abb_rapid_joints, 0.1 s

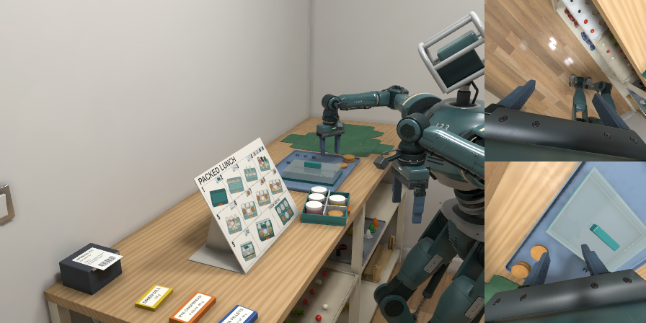R joints 89 101 -87 115 -89 92 -98, 303 -488 99, -1 -1 -100, 93 37 -1, 61. L joints 112 77 -87 122 -72 108 -132, 337 328 220, 0 0 -100, 0 -100 0, 110. Torso joints 380. Base. Camera 841 1389 751, -8 -94 -34, -99 10 -3
T_ROB_R: MoveAbsJ [88.6,101.5,-86.6,115.0,-89.3,92.1,-97.9], vmax, fine, tool0;
T_ROB_R: g_MoveTo 60.8;
T_ROB_L: MoveAbsJ [112.4,77.0,-87.2,122.0,-72.0,107.6,-132.0], vmax, fine, tool0;
T_ROB_L: g_MoveTo 110.0;
Set_torso [380.3];
Set_base [0.0,0.0,0.0];

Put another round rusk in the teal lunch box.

T_ROB_R: MoveAbsJ [90.3,108.9,-88.3,112.7,-90.1,92.3,-107.6], vmax, fine, tool0;
T_ROB_L: MoveAbsJ [112.6,77.1,-87.9,122.1,-72.1,107.3,-132.1], vmax, fine, tool0;
Set_torso [382.3];
Set_base [-0.1,0.0,0.0];
